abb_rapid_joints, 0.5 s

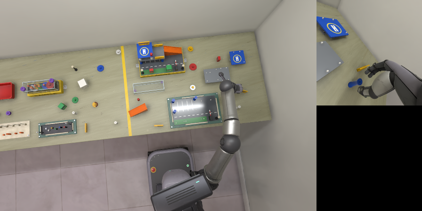R joints 141 20 -1 68 126 69 -86, 553 -403 85, 0 0 -100, 1 -100 0, 33, tips 12 16 105, 20 61 106, 5 62 105, -8 34 55. Torso joints 550. Base. Camera 309 70 1319, 16 -1 -99, -12 -99 0
MoveAbsJ [141.2,19.7,-1.4,68.5,125.6,69.4,-85.9], vmax, fine, tool0;
g_MoveTo 33.2;
Set_thumb [12.2,16.0,104.6];
Set_index [20.2,61.4,105.7];
Set_middle [5.1,62.4,105.4];
Set_ring [-8.1,33.8,55.2];
Set_torso [549.7];
Set_base [0.0,0.0,0.0];

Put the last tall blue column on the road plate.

MoveAbsJ [140.0,19.9,-1.5,69.8,125.1,67.9,-83.7], vmax, fine, tool0;
g_MoveTo 30.3;
Set_thumb [12.3,17.8,104.5];
Set_index [20.2,61.2,104.7];
Set_middle [5.1,61.1,105.4];
Set_ring [-8.1,33.8,55.3];
Set_base [0.2,0.1,0.0];
